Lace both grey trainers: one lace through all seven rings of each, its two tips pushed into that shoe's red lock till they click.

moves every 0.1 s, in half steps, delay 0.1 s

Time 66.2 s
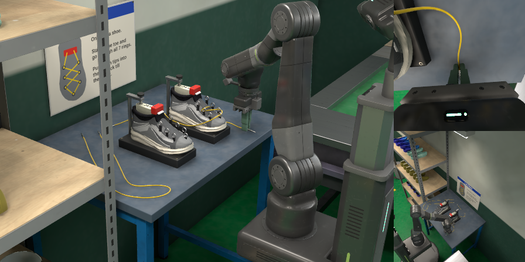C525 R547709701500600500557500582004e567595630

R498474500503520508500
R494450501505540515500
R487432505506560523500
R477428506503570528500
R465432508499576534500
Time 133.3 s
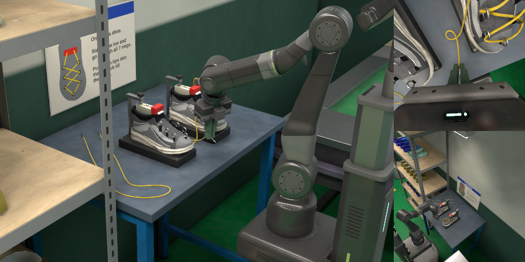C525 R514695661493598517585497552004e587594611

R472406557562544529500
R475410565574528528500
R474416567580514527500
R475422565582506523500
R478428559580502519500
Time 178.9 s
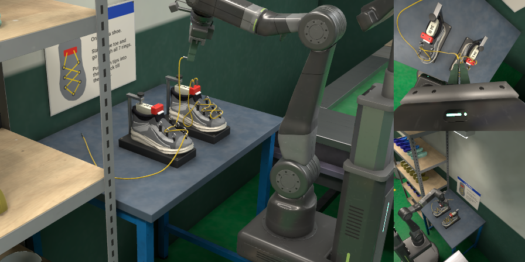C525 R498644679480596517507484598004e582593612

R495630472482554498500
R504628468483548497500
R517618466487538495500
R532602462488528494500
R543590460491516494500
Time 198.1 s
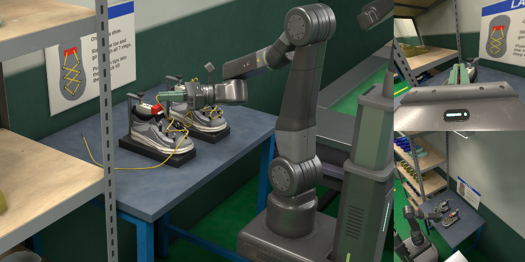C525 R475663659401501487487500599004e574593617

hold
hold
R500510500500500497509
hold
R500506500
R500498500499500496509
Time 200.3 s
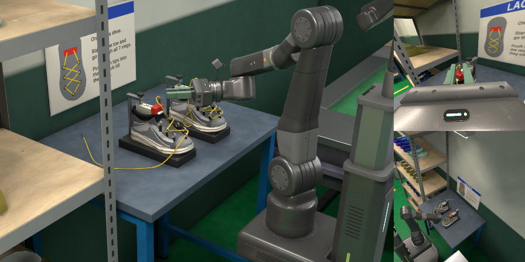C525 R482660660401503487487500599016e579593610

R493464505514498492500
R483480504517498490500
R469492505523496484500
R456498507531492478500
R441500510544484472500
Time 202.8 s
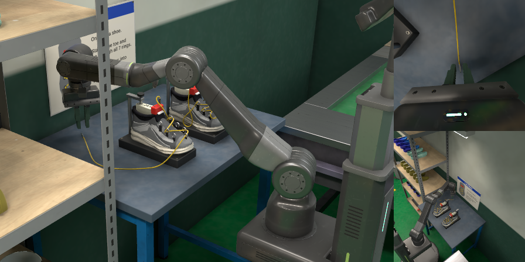C525 R413698675501600500406501465016e497631636

hold
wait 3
R503496500
hold
hold
hold
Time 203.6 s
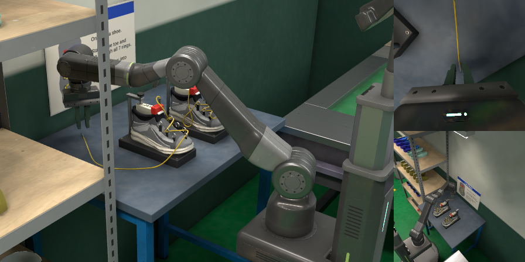C525 R413698675500600500406500465016e497631636

R501518504500506500500
R500536507500510500500
R499542508500512500500
R500536507500510500500
R501530504
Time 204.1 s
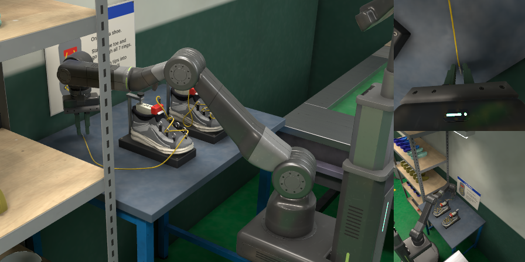C525 R412705676500600500404501472016e495632637

R501520502
R503510500
hold
hold
R502500499500502500484
hold
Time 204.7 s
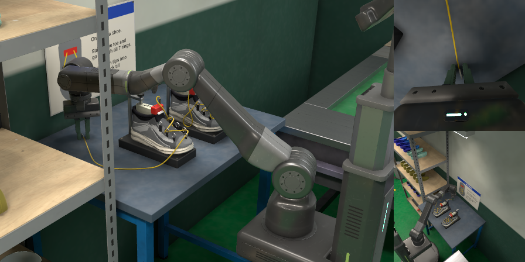C525 R412709677500600500404500473016e495634637

hold
R503500500
hold
hold
R506490498
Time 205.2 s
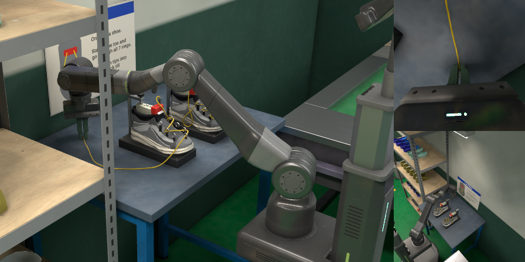C525 R412709677500600500404500474004e495634637

R509472496
R513444491500502500500
R520420486500504500500
R521408481500508500500
R520408473500516500500
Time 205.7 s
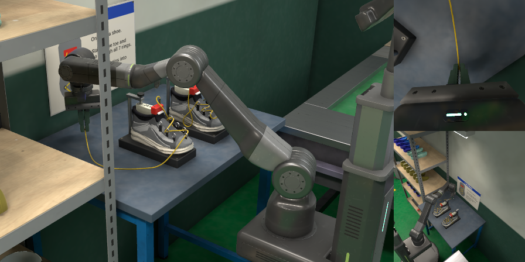C525 R415699675500600500403501475004e498629636

R514424468500520500500
R507448468500520500500
R504468470500518500500
R504476475498516501500
R514476468498518501500
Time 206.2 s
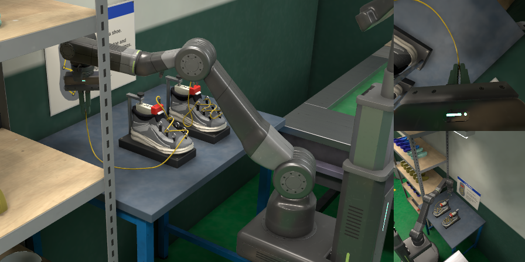C525 R417682667500600501400500491004e503623631

R530476456500524500500
R552480446500526500500
R572488442500524500500
R588496438500522500500
R597498436500522500500
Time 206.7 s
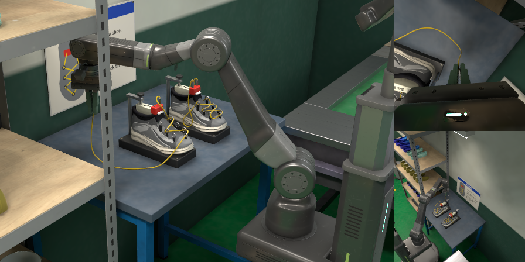C525 R427677655500600500401500512004e515612625

R600498434500524500500
R602498433499524498500
R604500436499524498500
R604502439499524498500
R600502444500522500500
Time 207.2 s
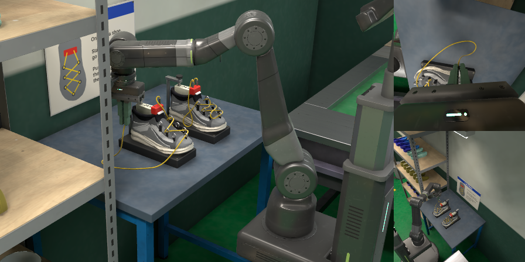C525 R454677637500600500406500534004e543598617

R591504452500520500500
R575510467504518509500
R555520488512516521500
R539528507519514531500
R527532518523512535500
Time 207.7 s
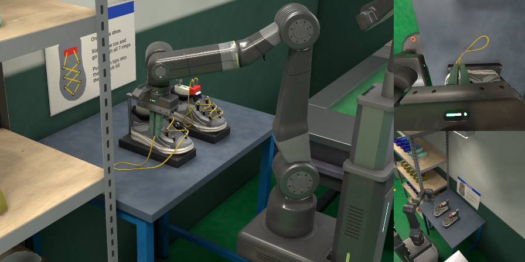C525 R476680626492600505414491551004e568594614

R521528522519508531500
R515520524510504517500
R508514519503502508500
hold
R501500502
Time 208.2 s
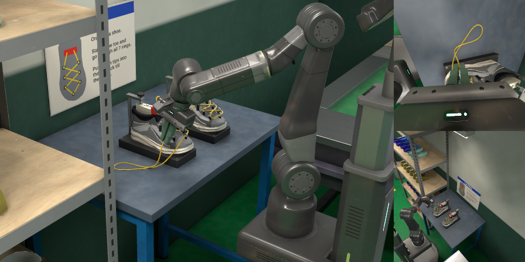C525 R481687631472594519423466554004e581593616

hold
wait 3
R498502501
hold
hold
hold
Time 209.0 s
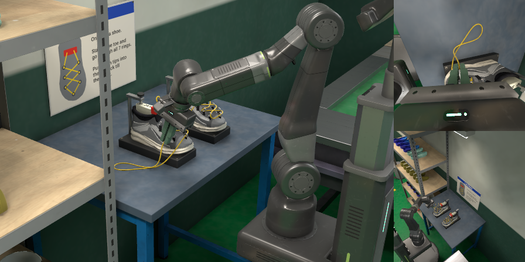C525 R481687632472594519423466554004e581593616

R505500507
R510500515
R515500521
R516500523
R515498521
R513498518
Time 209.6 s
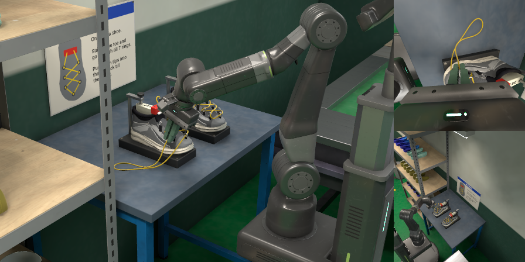C525 R484687635472594519423466554004e583594616

R507500510
R502500503
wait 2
R500500500500500500510
R500500500500500500508
hold
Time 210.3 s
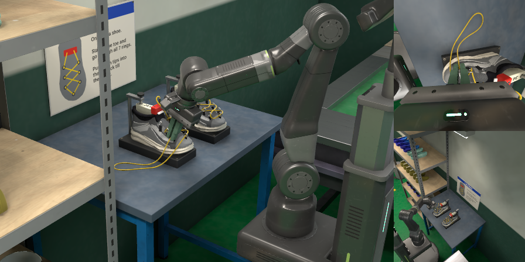C525 R485687638472594519423466554004e585594616

hold
hold
hold
R503492500
R508478497502502499500
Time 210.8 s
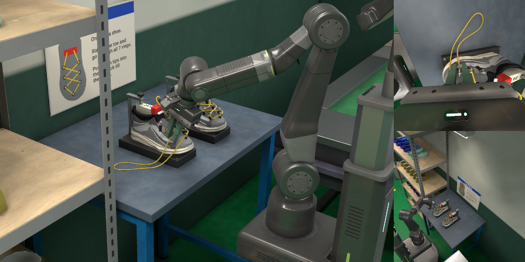C525 R485687638472594519423466554012e585594616

R513474501508504494500
R516484513515506487500
R516498523519508482500
R513512525517508483500
R508520521511506487500
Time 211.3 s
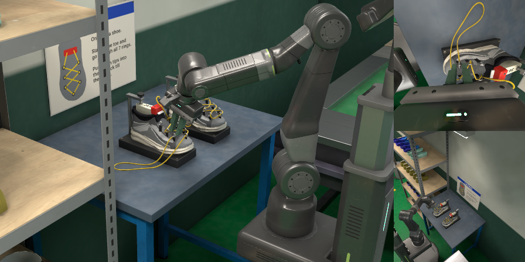C525 R489683640481594529422467554012e584594616

R502524516
R500520510
hold
hold
R498504501500500500500
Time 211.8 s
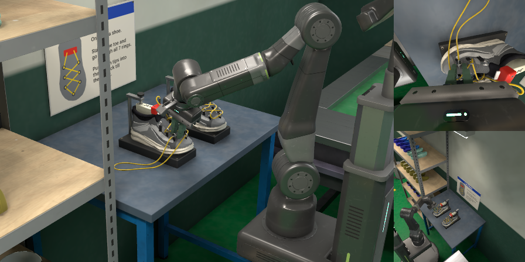C525 R490687643487593534422469554013e579593615

hold
R500502500500500500488
hold
hold
hold
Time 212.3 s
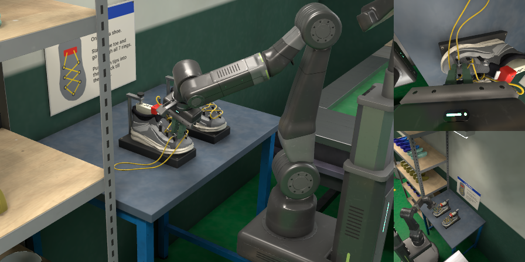C525 R490687643487593535422469554013e579593615

hold
hold
R505500507
R513494515497502500500
R519478521497506502500
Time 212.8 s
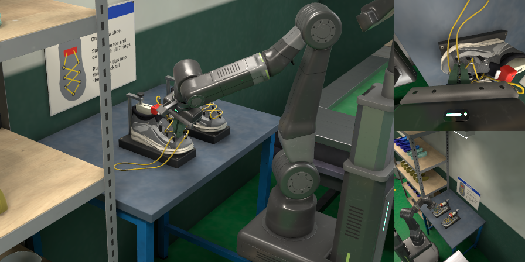C525 R490687644487593535422469554004e580593615

R517458517493512505500
R518436522489516505500
R517420534487520506500
R517406549487522506500
R517396559486524505500
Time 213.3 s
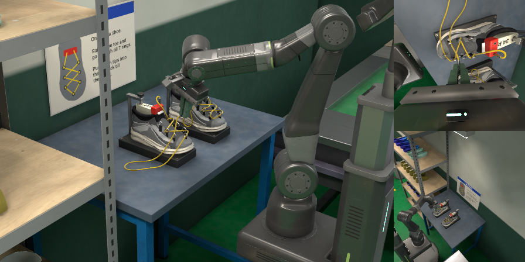C525 R495672652487595528432471567004e589594615

R518392563486524505500
R518392563486524505500
R518392563486524505500
R518390563486524505500
R518396561488524504500
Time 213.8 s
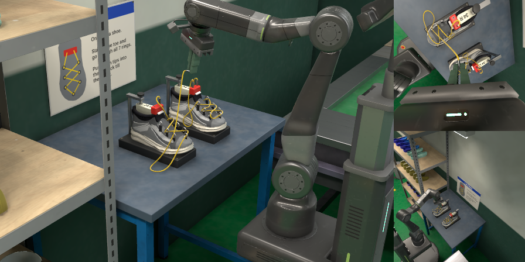C525 R500642669487598517450478584004e587594611

R517406554488522504500
R512426545491518504500
R508450531494514502500
R504480517496514501500
R501510504496516501500
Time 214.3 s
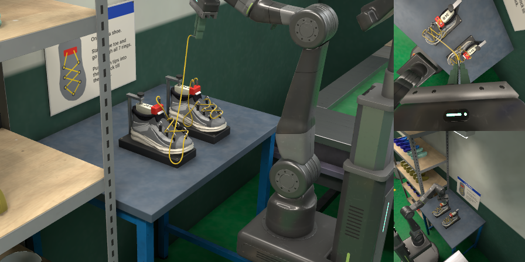C525 R503622680486598511466485593004e577593615

R498542494497524502500
R495570486495532503500
R495594479492542503500
R493612476492550503500
R491622474492556503500
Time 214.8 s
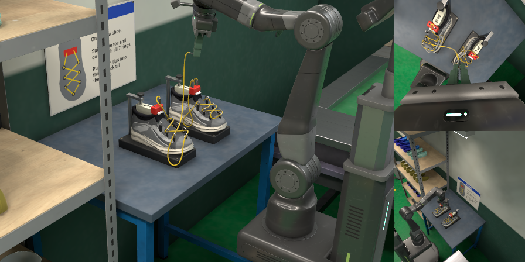C525 R502639678487599509496490599004e579593613

R493626473492558503500
R495626472491556504500
R501624470492552503500
R510618469493542500500
R521606468492530499500
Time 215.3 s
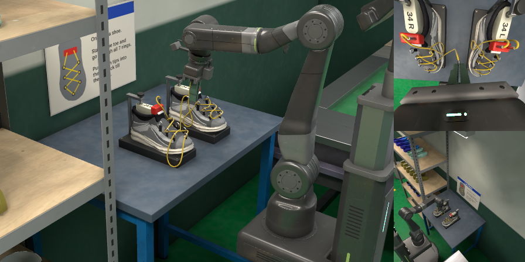C525 R501674670490599508545497589004e581593613

R535596466492520496500
R545588463493512493500
R549582463493506490500
R551578464493502490500
R547566466494500492500
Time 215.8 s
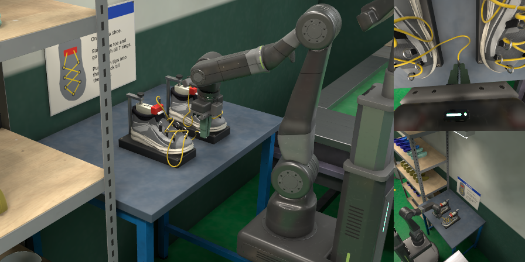C525 R512699660496600503557500582004e580593614

R544546472497498495500
R537528476498498497500
R529516479
R518506487
R508502494
